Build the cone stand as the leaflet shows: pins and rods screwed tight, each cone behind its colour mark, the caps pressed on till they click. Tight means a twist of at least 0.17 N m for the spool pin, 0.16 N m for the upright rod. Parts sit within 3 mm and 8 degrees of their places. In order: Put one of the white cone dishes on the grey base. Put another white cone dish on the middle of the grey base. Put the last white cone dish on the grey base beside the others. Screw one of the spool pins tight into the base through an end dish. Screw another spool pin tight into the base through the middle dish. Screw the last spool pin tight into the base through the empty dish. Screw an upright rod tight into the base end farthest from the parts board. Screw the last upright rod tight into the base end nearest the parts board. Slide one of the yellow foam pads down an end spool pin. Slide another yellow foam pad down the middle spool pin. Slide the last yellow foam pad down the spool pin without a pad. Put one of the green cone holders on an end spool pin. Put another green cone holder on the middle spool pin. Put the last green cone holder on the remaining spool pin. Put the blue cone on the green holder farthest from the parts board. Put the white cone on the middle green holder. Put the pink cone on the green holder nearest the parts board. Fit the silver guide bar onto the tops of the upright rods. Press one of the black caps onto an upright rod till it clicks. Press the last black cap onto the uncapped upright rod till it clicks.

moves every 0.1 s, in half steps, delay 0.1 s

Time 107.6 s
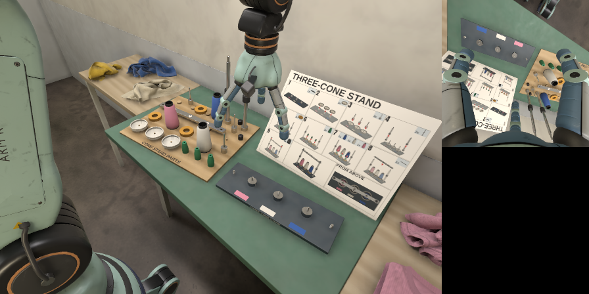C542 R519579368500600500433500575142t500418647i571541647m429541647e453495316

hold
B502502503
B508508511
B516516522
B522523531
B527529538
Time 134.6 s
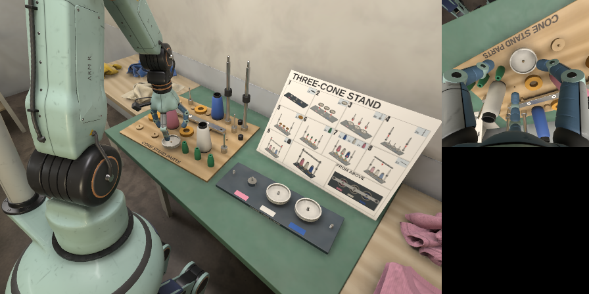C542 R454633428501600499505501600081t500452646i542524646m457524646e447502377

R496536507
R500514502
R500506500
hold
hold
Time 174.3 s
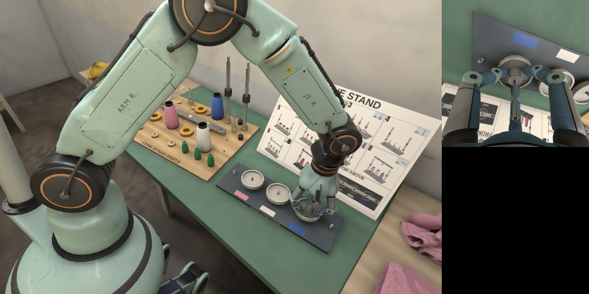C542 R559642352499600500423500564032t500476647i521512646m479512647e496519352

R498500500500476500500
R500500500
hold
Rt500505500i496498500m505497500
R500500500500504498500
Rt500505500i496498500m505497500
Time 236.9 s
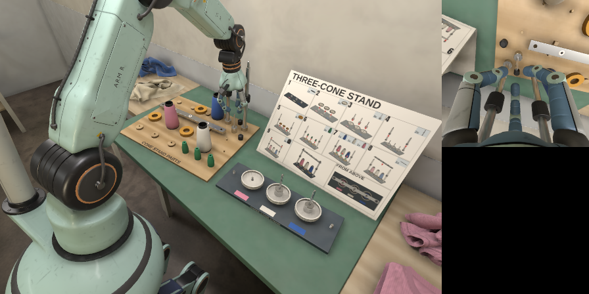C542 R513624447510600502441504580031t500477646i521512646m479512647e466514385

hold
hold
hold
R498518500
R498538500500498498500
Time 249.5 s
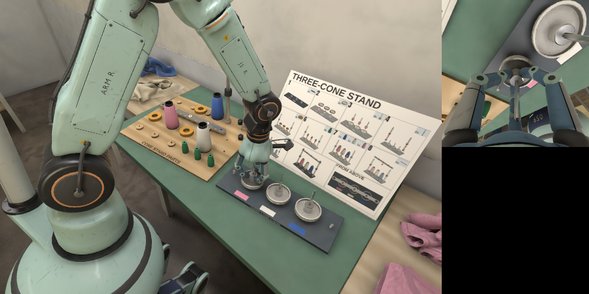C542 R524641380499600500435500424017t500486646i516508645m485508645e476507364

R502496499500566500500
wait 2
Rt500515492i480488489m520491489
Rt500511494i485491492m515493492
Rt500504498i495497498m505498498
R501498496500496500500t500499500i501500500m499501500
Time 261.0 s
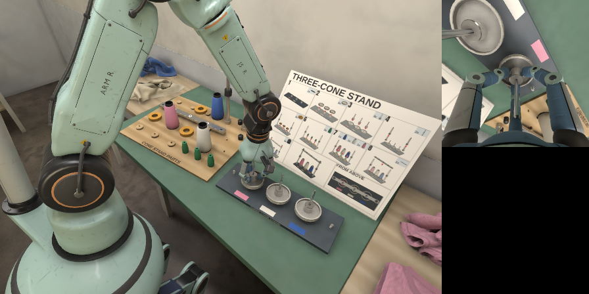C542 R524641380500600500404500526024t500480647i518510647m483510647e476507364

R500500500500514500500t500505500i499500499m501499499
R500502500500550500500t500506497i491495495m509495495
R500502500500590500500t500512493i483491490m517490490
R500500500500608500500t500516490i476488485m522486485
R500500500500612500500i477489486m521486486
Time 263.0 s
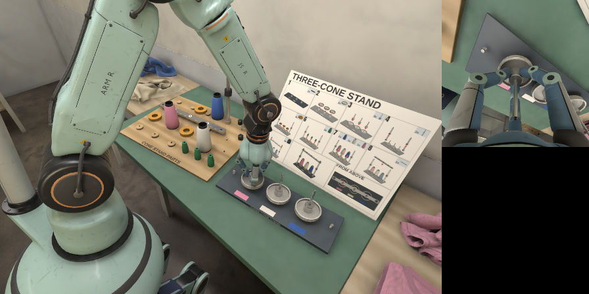C542 R524641379499600499571500429017t500484646i516507646m486507646e476507364

R504498501500612498500
R504498501500612500500
R504498499500614500500
R502498499500614500500
R502498499500614498500
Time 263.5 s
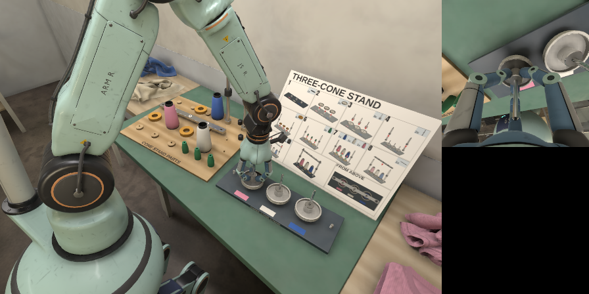C542 R524641380499600500473500404017t500484646i515508646m486507646e476507364

R502498499500612500500
R502498499500606500500
R502498499500566500500
R500498498498524500500
hold
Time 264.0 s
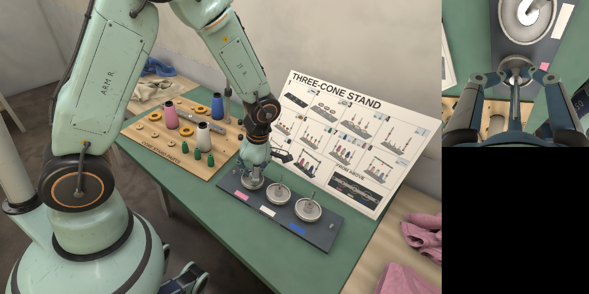C542 R524641380500600501411500454017t500484646i515508646m486508646e476507364

hold
R500498498500496500500t500512494i483493492m517492491
R500498498500494500500t500504498i494498497m506497497
R500498498500494500500t500499500i501500500m499500500
R500498498500486500500t500497500i503501500m497501500
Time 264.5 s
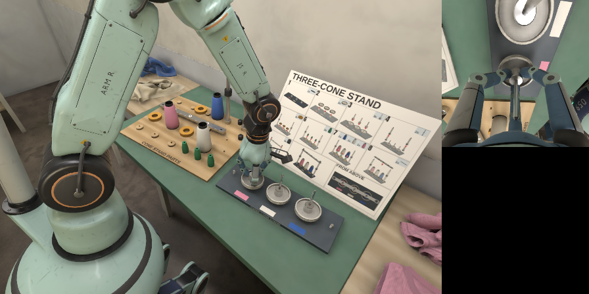C542 R524641380500600500412500453019t500483646i516509646m485508647e476507364

R500498498500450500500t500495500i504502500m496502500
R500500498500410498500t500494500i505503500m495504500
R500500500500390498500i503502500
R500500500500386500500m498502500
R500500500500386500500i500501500
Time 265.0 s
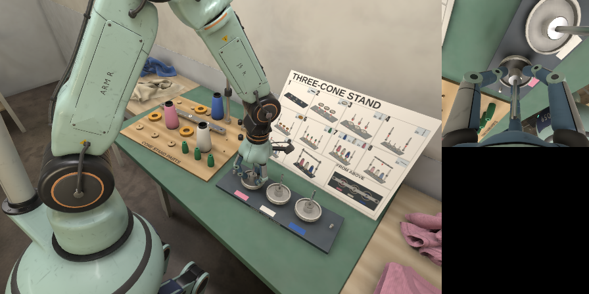C542 R524641379500600501451500413031t500476646i521511646m479512647e476507364

R500500500500388500500
R500500500500386500500
R500500500500388500500
R500500500500388500500
R500500500500388500500
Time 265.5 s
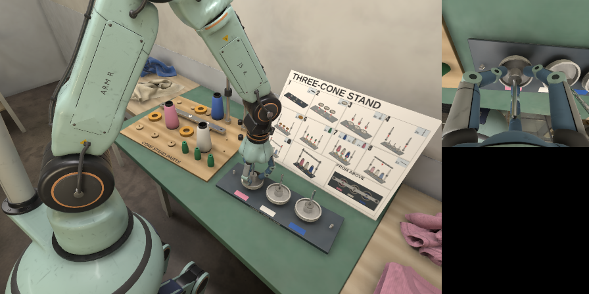C542 R524641380499600500554500416033t500476646i521512646m479512647e476507364

R500500500500386500500
R500500500500388500500
R500500500500386500500
R500500500500386500500
R500500500500388500500
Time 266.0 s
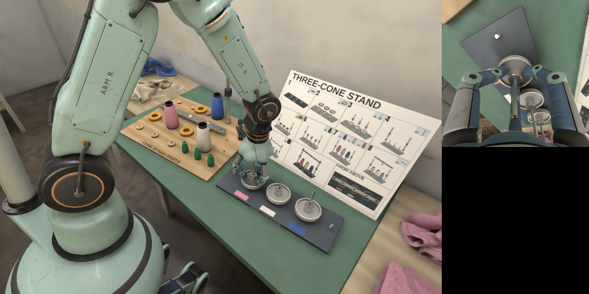C542 R524641379500600499599500516033t500476646i521512646m479512647e476507364

R500500500500386500500
R500500502500388500500
R500500502500388500500
R500500500500386500500
R500500500500386500500
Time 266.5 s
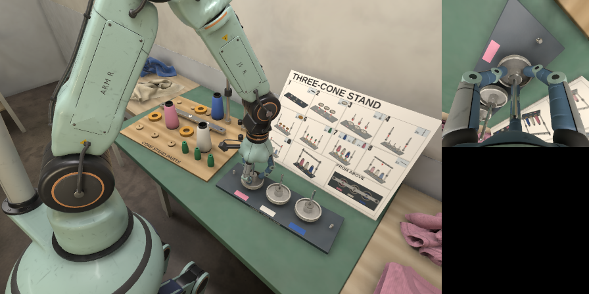C542 R524641380500600499544500590033t500476646i521512646m479512647e476507364

R500500500500386500500
R500500500500386500500
R500500500500386498500
R500500500500386498500
R500500500500388500500
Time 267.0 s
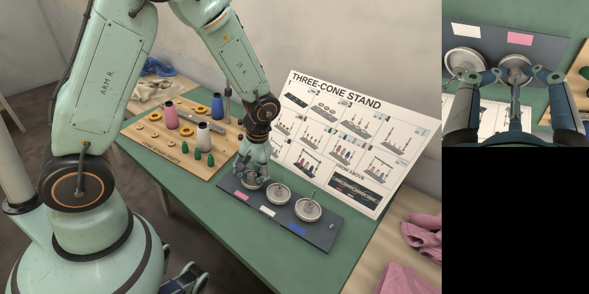C542 R524641380501600500442500581033t500476646i521512646m479512647e476507364

R500500500500394500500
R500500498500434500500
hold
R500500500
R500500500500500500500
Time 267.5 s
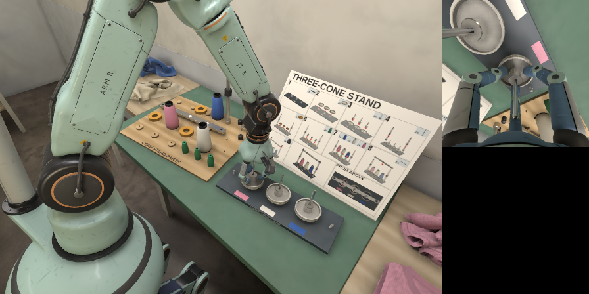C542 R524641379500600500403500523033t500476646i521512646m479512647e476507364

hold
hold
R500500500500502500500t500504500i496498500m505497500
R500500500500504500500
R500500500500504500500t500504500i496498500m505497500
R500500500500504500500t500504500i496497500m505497500
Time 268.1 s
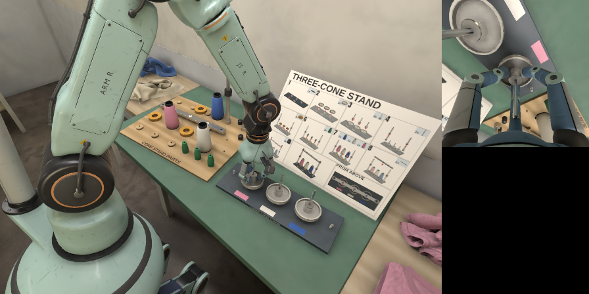C542 R524641380500600500403500524025t500479646i518511646m483510647e476507364

R500500500500506500500t500504500i496498500m505497500
R500500500500514500500t500504500i496497500m500500499
R500502500500550500500t500503499i495497498m506497497
R500502502500590500500t500509496i487493493m514492492
R500500502500610500500t500514492i481490488m520487488
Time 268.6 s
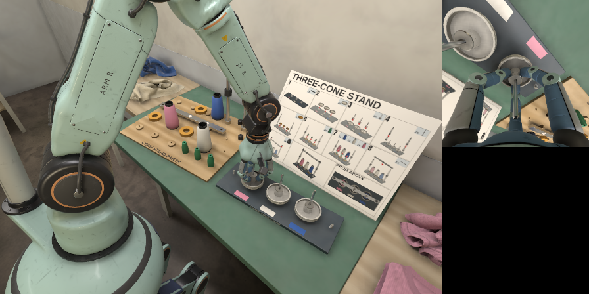C542 R524641380500600500419500559019t500482647i516508647m485509647e476507364

R500500502500614500500t500516491i478490486m522486486
R500500500500614502500
R500498500500612502500m521488487
R500498500500616500500i479491488
R500498500500614500500
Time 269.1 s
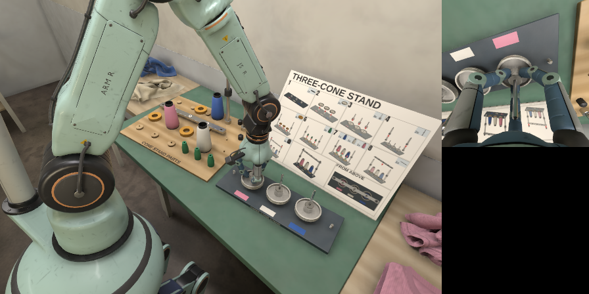C542 R524641380500600500501500600017t500483646i515507646m486508646e476507364

R500498500500614500500
R500498500500614500500
R500498502500612500500
R500498502502614500500
R500498500502614500500
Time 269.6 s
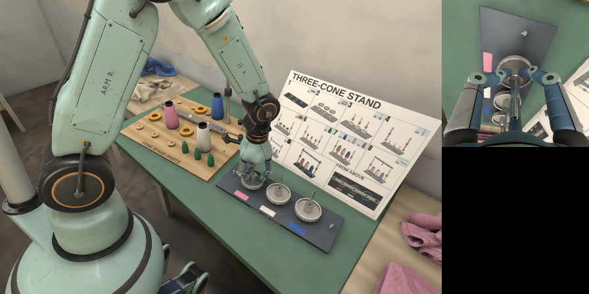C542 R524641380500600500593500538017t500483646i515507646m486508646e476507364

R500498500500616502500
R500498500500614502500i478492488
R500498500500612500500
R500498500500612500500
R500498502500614500500
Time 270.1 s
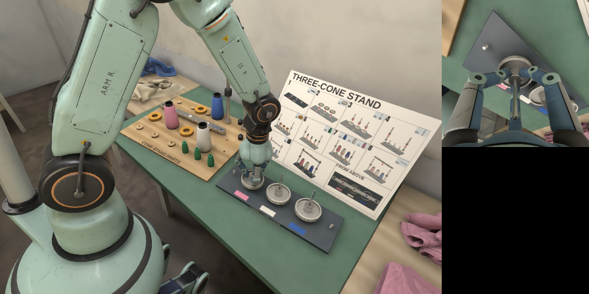C542 R524641380500600500578500437017t500483646i515508646m486508646e476507364

R500498500500614500500
R500498500500616500500
R500498500502614500500
R500498500500612500500
R500498500500614500500
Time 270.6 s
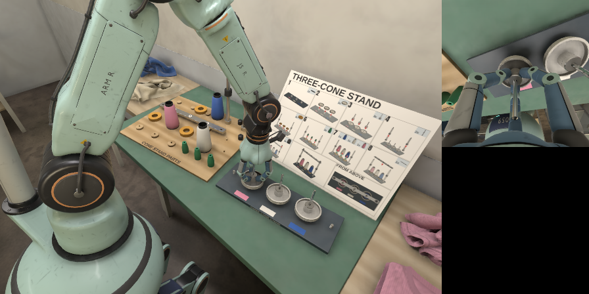C542 R524641380500600500482500402017t500483646i515508646m486508646e476507364

R500498502500614500500
R500498500500612500500
R500498500500604500500
R500498500500568500500
hold
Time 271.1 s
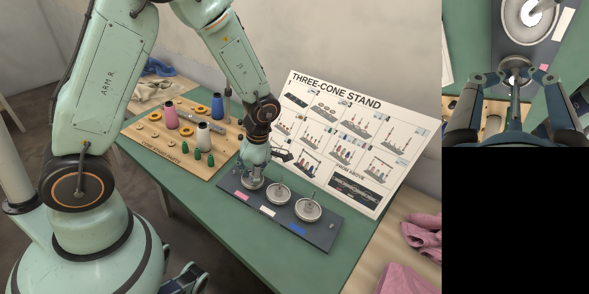C542 R524641380500600500412500452017t500483646i515508646m486508646e476507364

R500498500500504500500t500513494i481493490m518489490
Rt500510495i484495492m515491492
hold
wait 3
R500498502
hold
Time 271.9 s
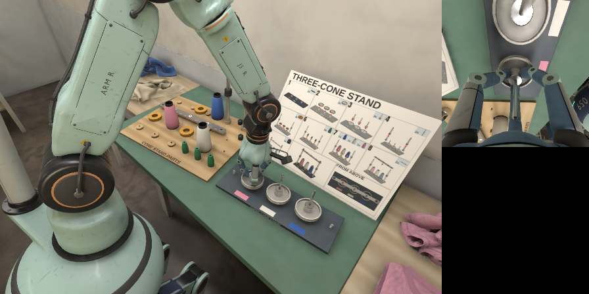C542 R524641380500600500410500456017t500483646i515509646m486508646e476507364

Rt500511495i483494491m516491491
Rt500513493i480493489m518490489
Rt500515492i478491487m520489487
Rt500507497i489495495m511494495
R500498500500498498500t500499500i500500501m500500501
R500498500500496498500t500498500i502501500m498501500
R500498500500494500500t500496500i503502500m497502500
R500500500500470500500t500494500i505503499m494504499
R500500500500428500500
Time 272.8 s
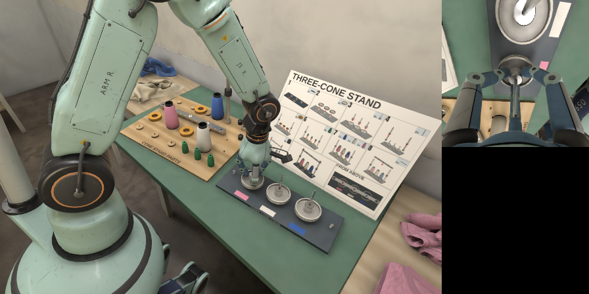C542 R524641380500600500415500447026t500478646i519510647m482510647e476507364

R500500500500398500500
R500500500500386500500m499501500
R500500500500386500500
R500500500500386500500
R500500500500388500500
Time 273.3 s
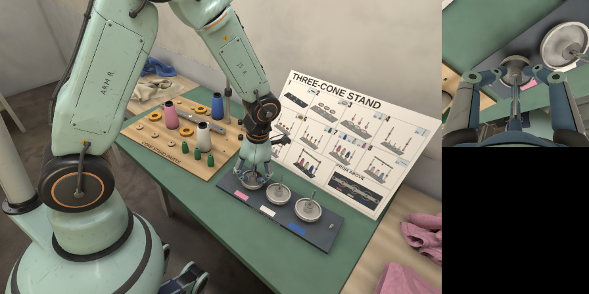C542 R524641380500600500502500400033t500475646i521512646m479513647e476507364

R500500500500388500500
R500500500500386500500
R500500500500386500500
R500500500500388500500
R500500500502386500500
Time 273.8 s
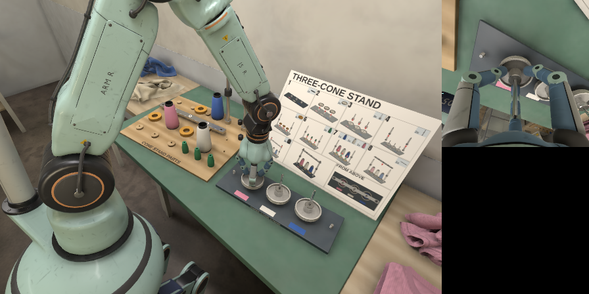C542 R524641380500600500588500453033t500475646i522512646m479513647e476507364

R500500500502386500500
R500500500500386500500
R500500500500386498500
R500500500500386500500
R500500500500388500500
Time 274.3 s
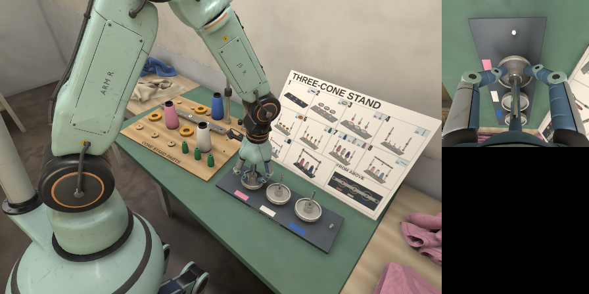C542 R524641380500600500584500554033t500475646i522512646m479513647e476507364

R500500500500386500500
R500500500500386498500
R500500500500386498500
R500500500498386500500
R500500500498386500500
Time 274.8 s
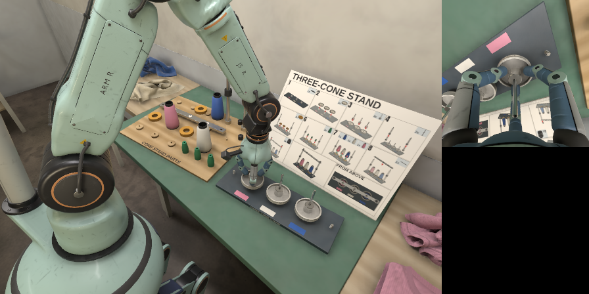C542 R524641380500600500504500600033t500475646i522512646m479513647e476507364

R500500500500386500500
R498500500500386500500
R500500500500388500500
R500500500500388500500
R500500500500412500500
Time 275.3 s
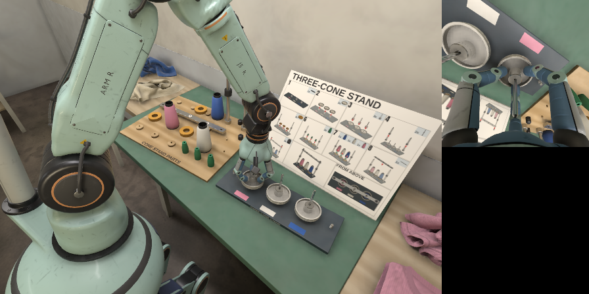C542 R524641380500600500409500542033t500475646i522512646m479513647e476507364

R500500500500458500500
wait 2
R500500500500500500500
hold
Rt500504500i496498500m504497500
R500500500500504500500
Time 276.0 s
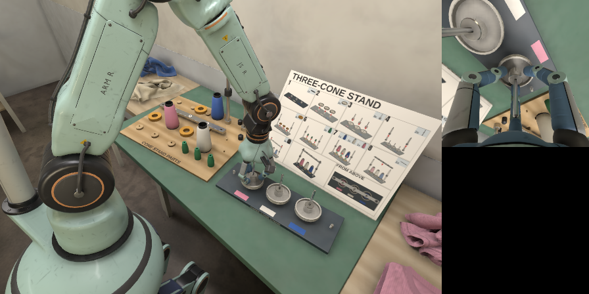C542 R524641380500600500403500524033t500475646i521512646m479512647e476507364

Rt500504500m504497500
R500500500500504500500t500504500i496498500m505498500
R500500500500506500500t500504500i496498500m504498500
Rt500504500i496498500m505498500
R500500500500528500500t500503498i495497497m506496497
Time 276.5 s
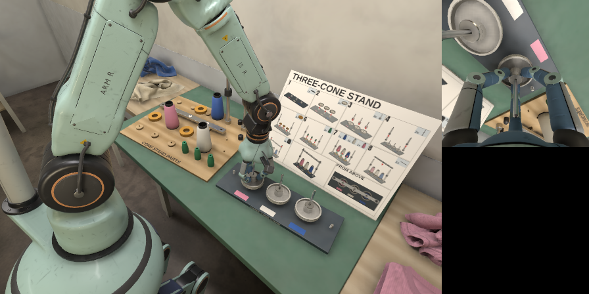C542 R524641380500600500404500528021t500481646i517510647m484509647e476507364

R500502500500570498500t500513493i482490489m518489488
R500502500500600498500t500523487i471484479m528483478
R500500500500610500500t500523487i471484479m528483478
R500498500500610500500t500525485i469483477m530482476
R500498500500610500500
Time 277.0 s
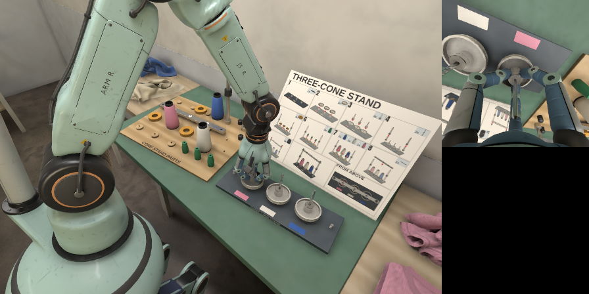C542 R524641380501600500441501581017t500483645i515508645m487508646e476507364

R500498500502612500500
R498496500502612500500
R498496500500610500500
R500498500500610500500
R500496500500610500500
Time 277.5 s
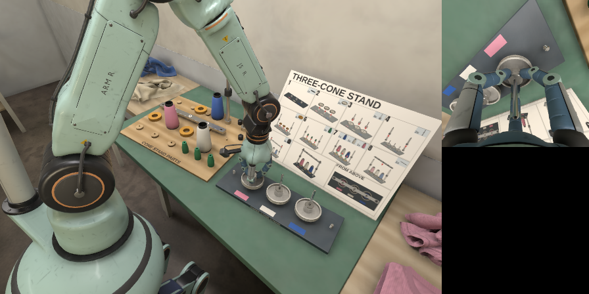C542 R524642380500600500540500592016t500483645i514509645m487508645e476507364

R500496500500610500500
R500498502500612500500
R500496502500612500500
R500496502500584500500
R500498502502542500500i471482477
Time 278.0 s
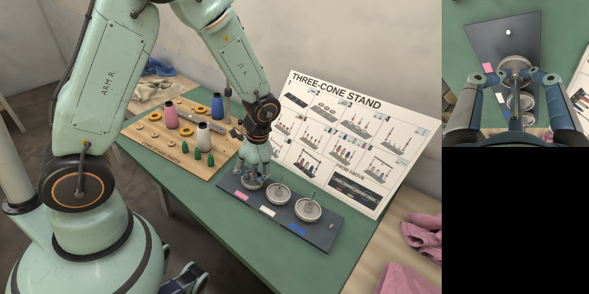C542 R524642379500600499599500512016t500483645i514509645m487508646e476507364

hold
hold
R500496502500514500500
R500496502500530500500
R500496502500538500500
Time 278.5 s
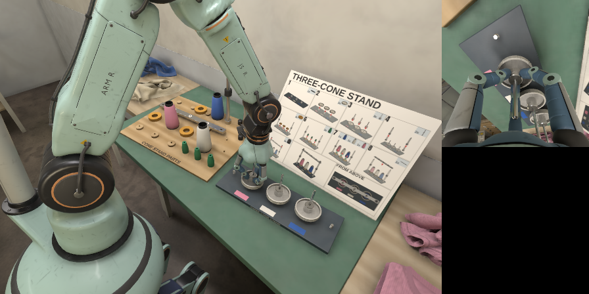C542 R524642379499600500599501486016t500483645i514509645m487508646e476507364

R500496502500538500500
R500496502500538500500
R500496502500538500500
R500496502500538500500
R500496502500538500500
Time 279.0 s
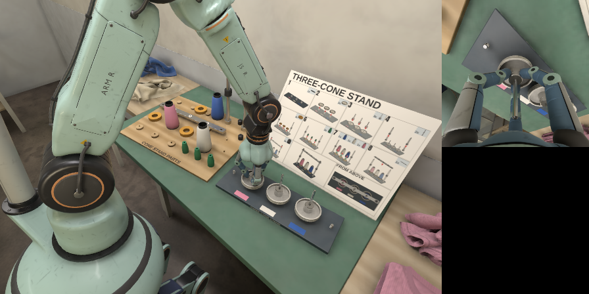C542 R524642379499600500588501452016t500484645i515509645m487508646e476507364

R502496500500538500500
R502496500500538500500
R500496502500538500500
R501496502500538500500i471482477m529482477
R502496500500538500500
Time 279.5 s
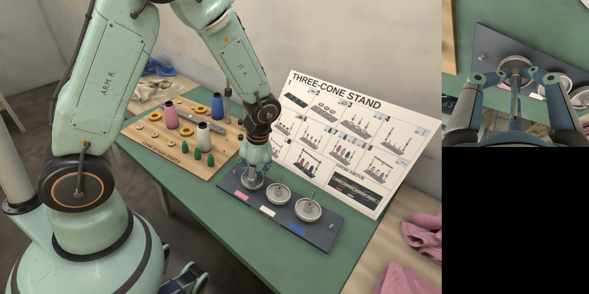C542 R524642379499600500565501424016t500484645i515508645m487508645e476507364

R502496500500538500500
R501496502500540500500
R501496502500540500500i470483477m527480477
R502496500500538498500
R502496500500538498500
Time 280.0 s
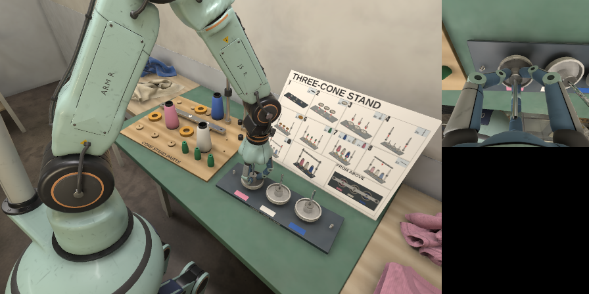C542 R524642379499600500537501407016t500483645i516507645m488509645e476507364

R502496500500538500500
R502496500500538500500i468485477m526478477
R504496501500528500500
R502496500498518500500i467488477m524475478
R502496500498514500500
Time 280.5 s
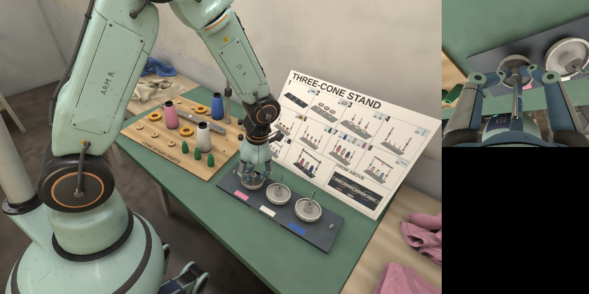C542 R524642379499600501504501400017t500483645i517504645m490511645e476507364

R502496500500514500500i466490477m522474478
R502496500500514500500
R502496500500512500500t501525485i465491477m522473477
R502496500500512500500
R502496500500514498500t501524485i465491477m521472477
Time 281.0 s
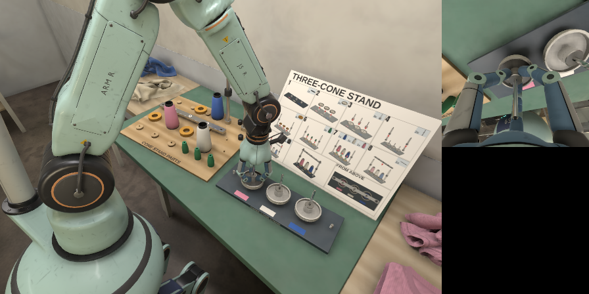C542 R524642379499600500493500400017t500484645i517504645m490511645e476507364

R502496500500514498500
R500500500500496500500t501525485i465492477m521471477
hold
hold
Rt501525485i465492477m521470477
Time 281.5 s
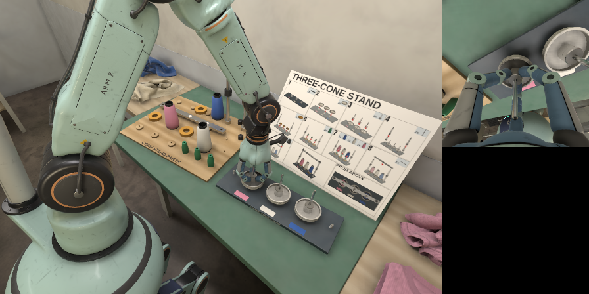C542 R524642379499600500490500400016t500483645i516505645m489510645e476507364

hold
Rt501518490i473494485m520479483
Rt500505498i492498497m505493497
Rt500499500i501500500m499501500
Rt500497500i502502500m497501500
Rt500496500i503503500m496501500
hold
Rt500499500i501501500
